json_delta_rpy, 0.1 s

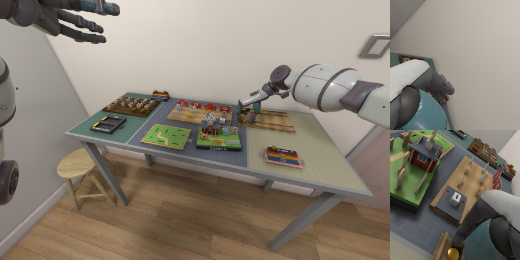R 919 -164 26, -1 0 -100, 12 99 0, 15, tips 22 33 153, 23 83 155, 9 54 92. L 657 299 446, 76 -62 -21, -54 -77 33, 119, tips 21 14 152, 30 -130 154, 6 -130 154. Base. Camera 250 12 454, 78 11 -62, 14 -99 0

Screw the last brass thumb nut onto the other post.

{"right": {"grip": 0.11, "thumb": {"thumb_x": -0.2, "thumb_y": 1.9, "thumb_z": 0.0}, "index": {"index_x": 0.3, "index_y": -2.0, "index_z": 0.0}}}
